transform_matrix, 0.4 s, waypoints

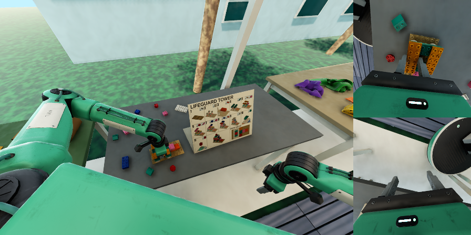R 361 -326 79, 0 -1 -100, -84 54 -1, 80. L 379 175 70, 0 1 -100, 82 57 1, 31. Base. Head 15 48. Camera 130 20 668, 65 17 -74, 26 -97 0
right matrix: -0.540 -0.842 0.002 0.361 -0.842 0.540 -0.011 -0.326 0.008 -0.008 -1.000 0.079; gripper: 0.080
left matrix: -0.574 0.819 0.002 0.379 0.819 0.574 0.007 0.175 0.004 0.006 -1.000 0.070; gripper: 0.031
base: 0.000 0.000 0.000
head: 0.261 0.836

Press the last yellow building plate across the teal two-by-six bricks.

right matrix: -0.540 -0.842 0.011 0.362 -0.842 0.540 -0.018 -0.326 0.009 -0.019 -1.000 0.078
left matrix: -0.574 0.819 0.002 0.381 0.819 0.574 0.007 0.170 0.004 0.006 -1.000 0.064; gripper: 0.021
head: 0.259 0.836
